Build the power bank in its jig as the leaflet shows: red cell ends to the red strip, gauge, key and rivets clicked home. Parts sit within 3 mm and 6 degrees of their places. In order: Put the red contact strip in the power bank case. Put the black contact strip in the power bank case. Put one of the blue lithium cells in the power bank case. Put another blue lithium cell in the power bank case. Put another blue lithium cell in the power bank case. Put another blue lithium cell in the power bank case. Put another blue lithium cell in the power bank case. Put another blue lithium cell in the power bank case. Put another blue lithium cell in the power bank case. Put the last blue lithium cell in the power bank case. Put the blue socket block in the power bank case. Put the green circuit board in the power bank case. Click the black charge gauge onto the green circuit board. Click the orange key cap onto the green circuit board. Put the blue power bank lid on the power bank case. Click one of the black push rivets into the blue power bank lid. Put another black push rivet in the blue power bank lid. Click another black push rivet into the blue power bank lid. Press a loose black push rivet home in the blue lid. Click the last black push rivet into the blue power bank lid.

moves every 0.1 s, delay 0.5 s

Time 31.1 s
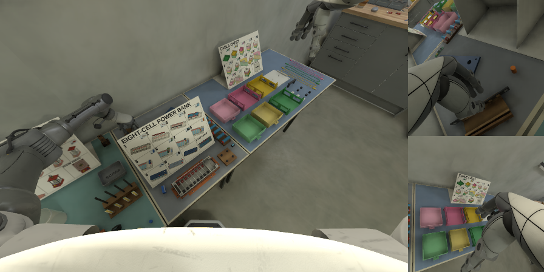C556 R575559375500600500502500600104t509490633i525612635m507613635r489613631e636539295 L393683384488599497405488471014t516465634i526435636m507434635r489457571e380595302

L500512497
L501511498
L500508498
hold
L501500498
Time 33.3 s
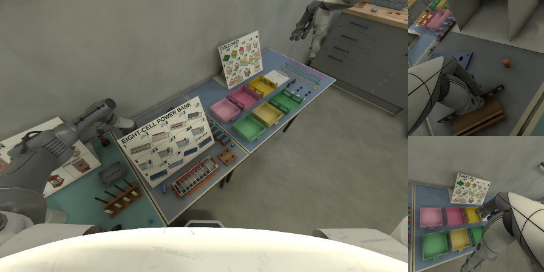C556 R575559375500600500502500600104t509490633i525612635m507613635r489613631e636539295 L392692382488599497404488474000t517458634i526443636m507442635r489457570e385598304

L500497499t501485494r500499497
L500492499t501485494r500499497
L500485499t501485494m500506497r500499498
L501481498t501485494r500499499
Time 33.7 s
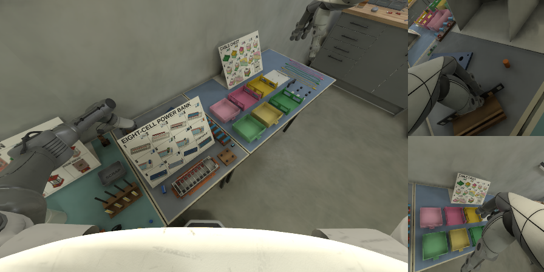C556 R575559375500600500502500600104t509490633i525612635m507613635r489613631e636539295 L392692382488599497404488474000t517457634i526443636m506443635r489456566e385598304

L500478498t501485494r500499499
L500469498t501485494e485485498
L501457499t501485495e480477496
L503446498500501499500t501485495
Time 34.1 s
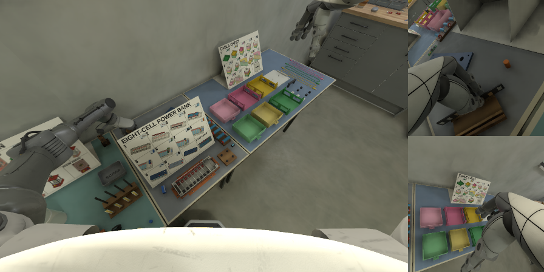C556 R575559375500600500502500600104t509490633i525612635m507613635r489613631e636539295 L392690382488599497404488474000t517458634i526444636m506443635r489455562e384598303

L505440495500502499500t501485494
L508438492499503499500t501484494
L513439489499505499500t501484494
L519441484500507498500t500485494
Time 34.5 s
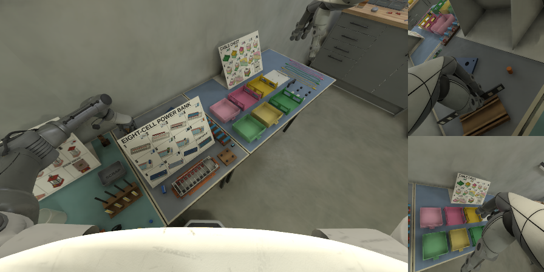C556 R575559375500600500502500600104t509490633i525612635m507613635r489613631e636539295 L392681382488599497404487474000t517458634i525444636m507443635r489454560e377593300

L524444480500509497500t500485494e487473494
L530450476499511497500t500485494
L535456472499513497500t500485495
L540464468499515497500t500485495
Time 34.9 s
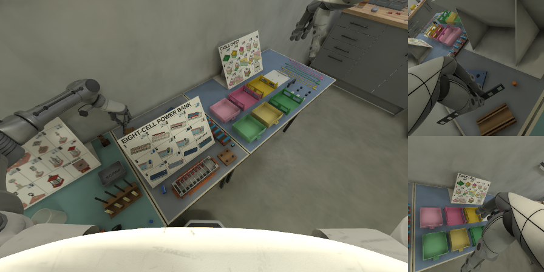C556 R575559375500600500502500600104t509490633i525612635m507613635r489613631e636539295 L395656381488599498404488476000t517458634i525444636m507443635r489454560e366581295

L544471465499516497500t500485495
L547478463499517497500t500484494
L548484462499518496500t500484494
L549491461498519496500t500485494
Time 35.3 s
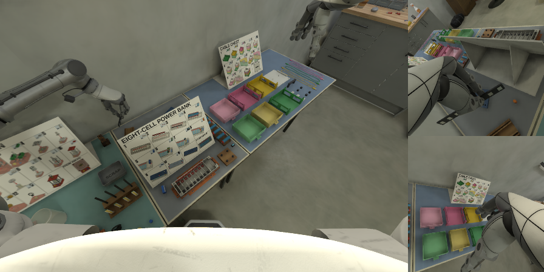C556 R575559375500600500502500600104t509490633i525612635m507613635r489613631e636539295 L405633372490599500401490489000t517458634i525444636m507443635r489454560e359569290

L549496461498519496500t500485494e511508515
L550500461498518496500t500485494
L550503462498518496500t500485495
L548509462498518497500t500485495
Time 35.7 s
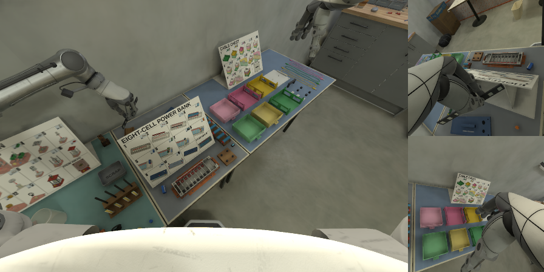C556 R575559375500600500502500600104t509490633i525612635m507613635r489613631e636539295 L423620358493600502401493512000t517458634i525444636m507443635r489454560e357565289

L546514464498517497500t500485495
L544519465498516497500t500485494
L541524467498515497500t500485494
L537531470498514498500t500485494
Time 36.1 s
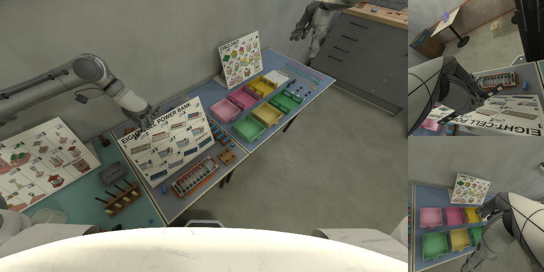C556 R575559375500600500502500600104t509490633i525612635m507613635r489613631e636540295 L444618341498600501408498539000t517458634i525444636m507443635r489454560e360568293

L532536474499512498500t500485495
L527541478499510498500t500485495
L522544480499509498500t500485495
L517546485500507499500t500485494
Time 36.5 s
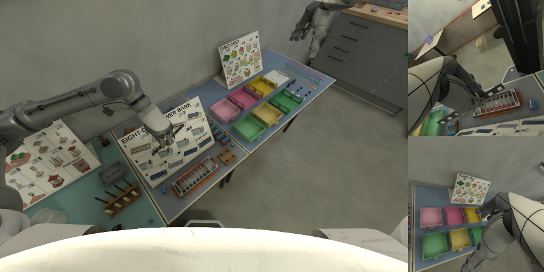C556 R575559375500600500502500600104t509490633i525612635m507613635r489613631e635540295 L463624326501600499421502561000t517458634i525444636m507443635r489454560e370578302

L513548488500505499500t500485494
L509549491500503499500t499485495m499505498
L505548493500502499500t499485495
L502547495t499485495
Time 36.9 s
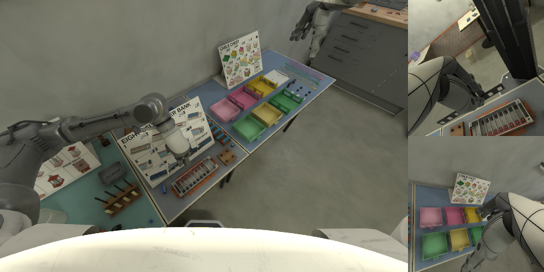C556 R575559375500600500502500600104t509490633i525612635m507613635r489613631e635540295 L478640314503600495434505575000t517458634i525444636m507443635r489454560e382592306

L501545497t499485494m500506497
L500536499t499485494
L500524499t499485494
L499511499t499485494
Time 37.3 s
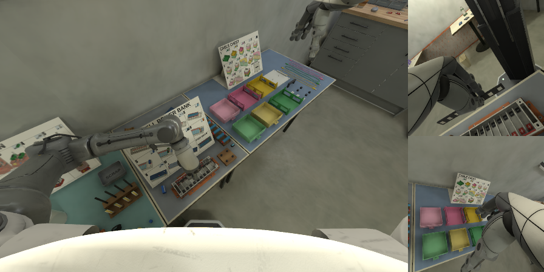C556 R575559375500600500502500600104t509490633i525612635m507613635r489613631e635540295 L484661309504600494440507580000t517458634i525444636m507443635r489454560e390605303

L499503499501501500500t499485494
L499499499t499485495
Lt499485495
Lt499485495
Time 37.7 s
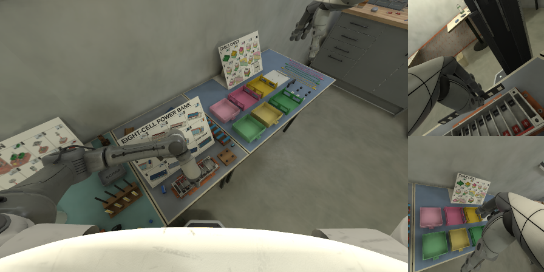C556 R575559375500600500502500600104t509490633i525612635m507613635r489613631e635540295 L485681308504600493441508580000t517457634i525444636m507443635r489454560e395613299

Lt499485494
Lt499485494
L498500500t499485494
Lt499485494
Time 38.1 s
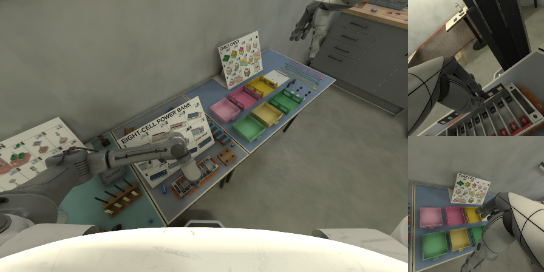C555 R575559375500600500502500600104t509490633i525612635m507613635r489613631e635540295 L485684308504600494442507581000t517458634i525444636m507443635r489454560e395614298

Lt499485495
Lt499485495
Lt499485494
L499500499499498498500t499485494
L498503501498497495500t499485494
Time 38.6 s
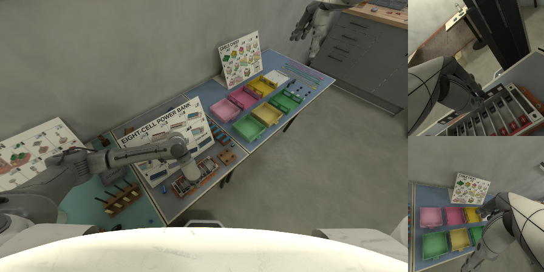C555 R575559375500600500502500600104t509490633i525612635m507613635r489613631e635540295 L485684308504600494442507581000t517458634i525444636m507443635r489454560e395614298

L497505502497496493500t498485495
L497506502497495493500t498485495
L497505501498496495500t498485494
L497504499499498497500t498485494
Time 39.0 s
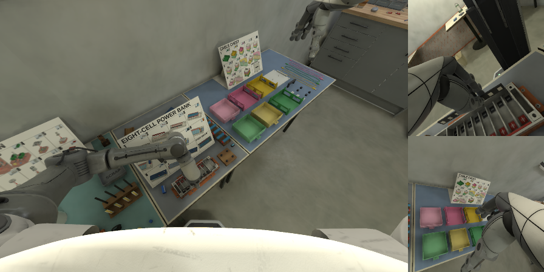C556 R575559375500600500502500600104t509490633i525612635m507613635r489613631e635540295 L485684308504600494442507581000t517458634i525444636m507443635r489454560e395614298

L497502498t498485494
L497501498500500501500t498485495
L498500498499500502500t498485495
L500500499498500502500t498485495
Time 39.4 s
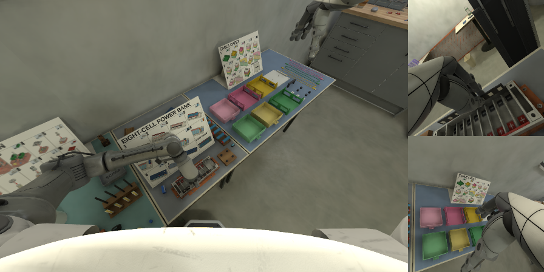C556 R575559375500600500502500600104t509490633i525612635m507613635r489613631e635540295 L485686309514599490438517576000t517458634i525444636m507443635r489454560e393615295

L500501499498500503500t498485494
L500501499498500503500t498485494
L501501498498500502500t498485494
L501501497t498485495
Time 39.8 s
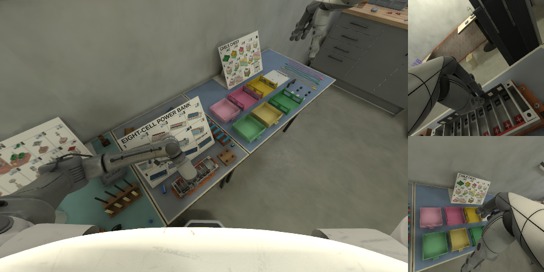C555 R575559375500600500502500600104t509490633i525612635m507613635r489613631e635540295 L484687309515598489437518576000t517458634i525444636m507443635r489454560e392616293

L501501497t498485495
L501501498t498485495
L500501498t498485494
Lt498485494
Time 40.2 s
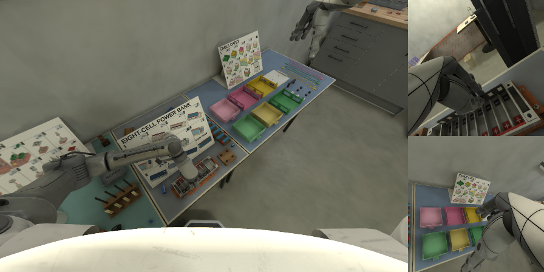C556 R575559375500600500502500600104t509490633i525612635m507613635r489613631e635540295 L484688309511598486436517575000t517458634i525444636m507443635r489454560e394616295

Lt498485494
Lt498485495
Lt498485495
Lt499492498i499504499m500503499
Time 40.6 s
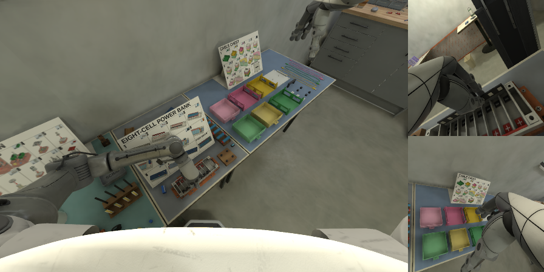C555 R575559375500600500502500600104t509490633i525612635m507613635r489613631e635540295 L485688308510598486436518575000t517458634i525444636m507443635r489454560e395616295

Lt500500499i500500501m500501500
Lt500501500m500499500
Li500499500
Lt500500499i501495501m500499500
Lt500500499i500497500m500498500
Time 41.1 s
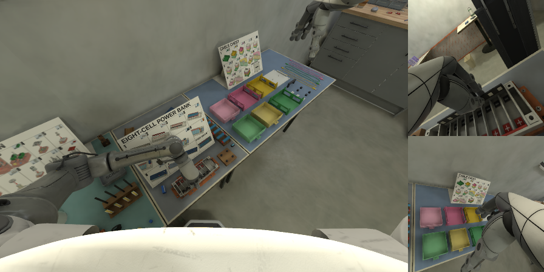C556 R575559375500600500502500600104t509490633i525612635m507613635r489613631e635540295 L485689308510598486436518575000t517458634i525444636m507443635r489454560e395616295

Lt500503500i500495499m500496500
Lt499503500i500494499
Li500492499m500497500r500501502
Lt500500501i500495500r500501505
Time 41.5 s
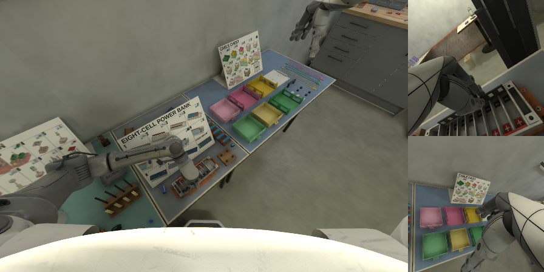C555 R575559375500600500502500600104t509490633i525612635m507613635r489613631e635540295 L485689308510598486436518575002t517461635i525444636m507442635r489454560e395616295

L499496499t500499500r500503507
L500490499501500501500r500502507
L500484499503500502500i501501500r500501505
L500482498506500504500r500500503
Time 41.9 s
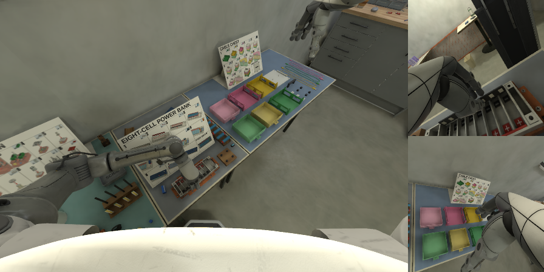C555 R575559375500600500502500600104t509490633i525612635m507613635r489613631e635540295 L485689308510598486436518575008t516463634i525439635m507438635r489454560e395616295

L500486498506500504500r500500502
L500493499
hold
hold
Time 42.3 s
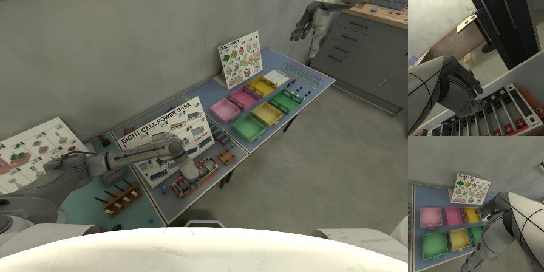C556 R575559375500600500502500600104t509490633i525612635m507613635r489613631e635540295 L485686308509599487436516575010t516462634i525436636m507437635r489457568e395616295

hold
Lt500501501i500497501
Lt498511502i499486503m499507494
Lt495528503i496469503m498518474
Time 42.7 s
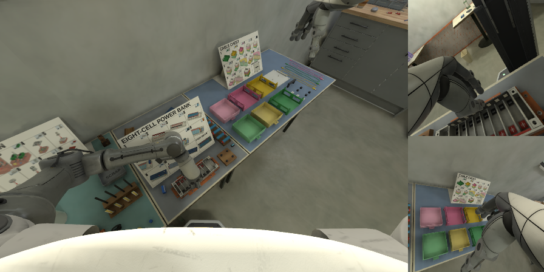C555 R575559375500600500502500600104t509490633i525612635m507613635r489613631e635540295 L485681308505600493435509576010t516462634i526437636m507437635r489457571e393613297

Lt493539500i493461499m499517456
Lt495535496i495468495m500506458
Li494484496m501499477
hold
Lm501499497
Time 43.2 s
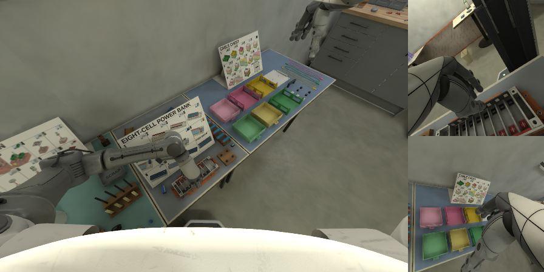C555 R575559375500600500502500600104t509490633i525612635m507613635r489613631e635540295 L485681308505600493435509576019t515470636i526426638m506442630r489457571e393613297

hold
Li500499500m500499498
Lt500498501i500502501
L499497500500495500500t501494501i500508501
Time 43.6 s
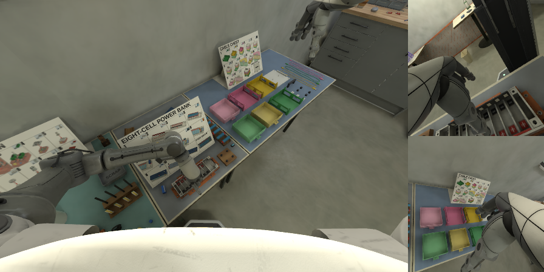C556 R575559375500600500502500600104t509490633i525612635m507613635r489613631e635540295 L485681308505600493435509576069t509508634i519391636m506454584r489457571e393613297

L499494501501488500500t502490501i500511501
L500494503501478501500t502490500i500510500
L500495505501467502500i500509500
L501497508502459502500t501496499i500510500
L501498508502455502500t501493500i500510500
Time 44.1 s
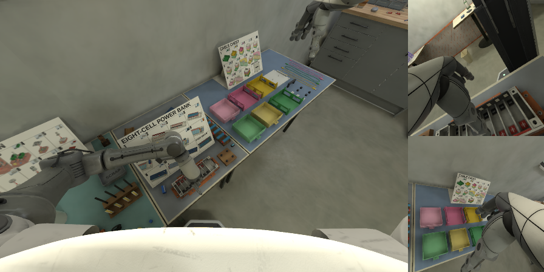C555 R575559375500600500502500600104t509490633i525612635m507613635r489613631e635540295 L485681308505600493435509576073t509510633i516388634m506453580r489457571e393613297

L502499508502453502500t502491500i500510500e502533441
L502501508502453502500t502490500i500510500e517540435
L502503508502455502500t502490500i500511500e530540436
L502506508501458503500t502489501i500511500e540536441
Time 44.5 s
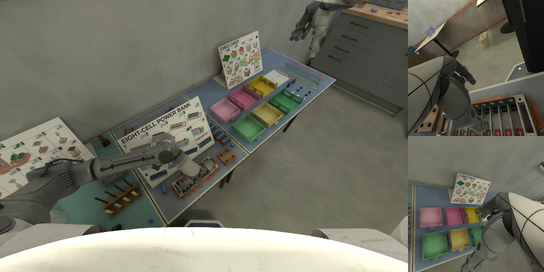C556 R575559375500600500502500600104t509490633i525612635m507613635r489613631e635540295 L485679311505600496411506545053t511498634i516404636m506453580r489457571e387615289

L501510507501466503500t501491501i500511500
L500513504501477502500t501492500i500511500
L500510502501488501500t501492500i500511500
L500505500501495501500t501491500i500506500
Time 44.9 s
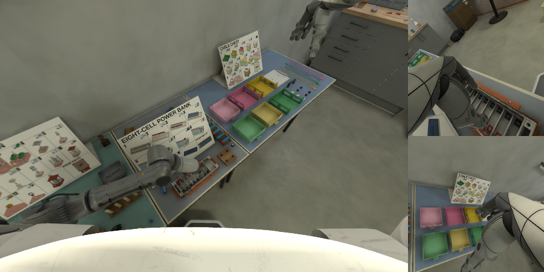C555 R575559375500600500502500600104t509490633i525612635m507613635r489613631e635539296 L486679315503600499403502478036t512487634i516418636m506453580r489457571e387628266

Lt502490500i501504500
Lt502489500
Lt500497499i501506499
Li500501500
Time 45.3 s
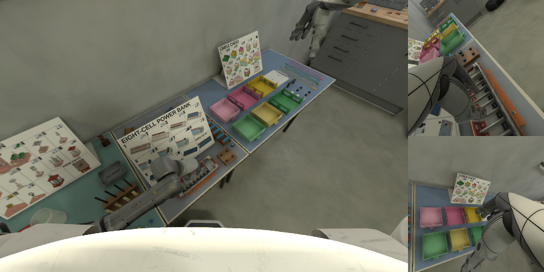C555 R575559375500600500502500600104t509490633i525612635m507613635r489613631e635540296 L487683318501600499421500439017t514476634i517432636m506453580r489457571e401639246

L499503499t500498500
L499509500t500495499i500503498
L499513500501500500500t501490498i501509497m500500497r500499497
L499515499t500499500i499498500m501500500r500500501
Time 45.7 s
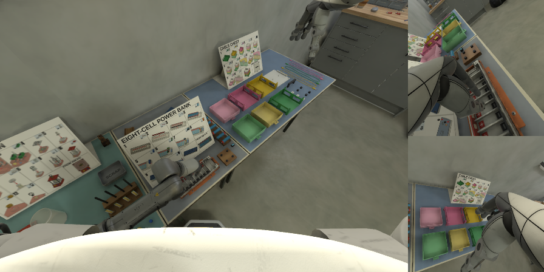C555 R575559375500600500502500600104t509490633i525612635m507613635r489613631e635540296 L487684318500600500423499437004t516465635i517437636m506453580r489457571e404640244

L500513498m500500501r500500501
L501509498
L502504497i500498501
L502501495
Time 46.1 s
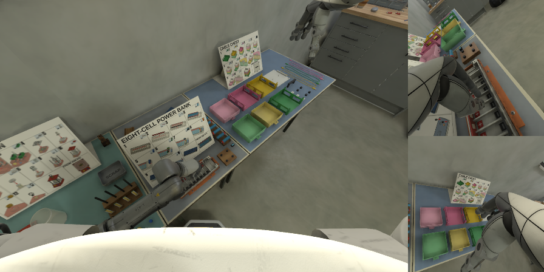C555 R575559375500600500502500600104t509490633i525612635m507613635r489613631e635540296 L487687318500600500423500437000t517461634i518442634m506453580r489457571e404641243

L503500494
L503499494
L503499495
L503499495
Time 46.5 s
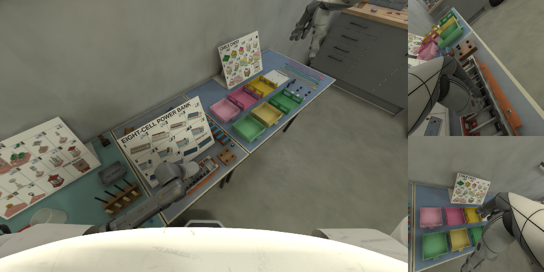C555 R575559375500600500502500600104t509490633i525612635m507613635r489613631e635540296 L487692318499600500423500437000t517460634i517439635m507453580r489456571e405641242

L502499496
hold
hold
hold
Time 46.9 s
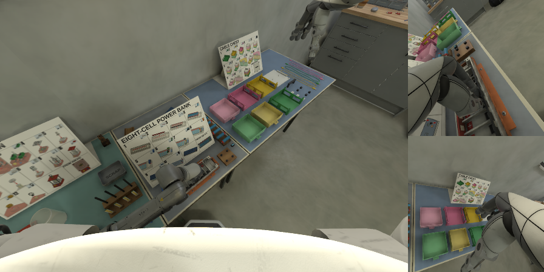C555 R575559375500600500502500600104t509490633i525612635m507613635r489613631e635540296 L489692316500600500423500437000t517461634i517438636m506453580r489456571e406642240

L497497501
L496493503
L496486502
L498479501
L499478500
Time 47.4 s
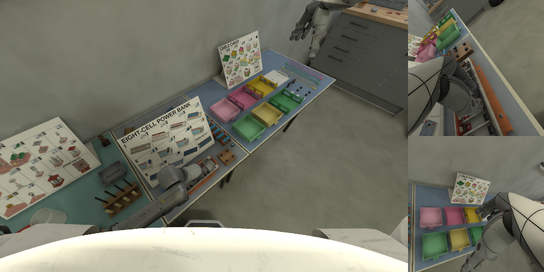C555 R575559375500600500502500600104t509490633i525612635m507613635r489613631e635540296 L490692315499600500423500437000t517461634i517438636m506453580r489456571e407642239

L499480500
L499488499
hold
L499499499
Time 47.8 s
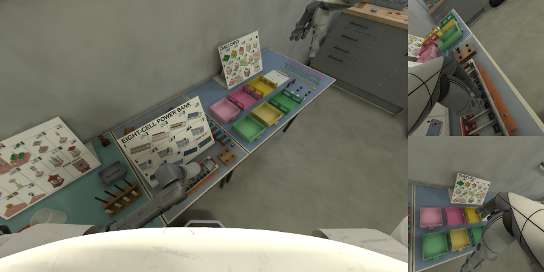C555 R575559375500600500502500600104t509490633i525612635m507613635r489613631e635540296 L489688316500600500423500437000t517461634i517438636m506453580r489456571e406641240

hold
L499500500500500499500
L499503501496500496500
L498507501492500493500
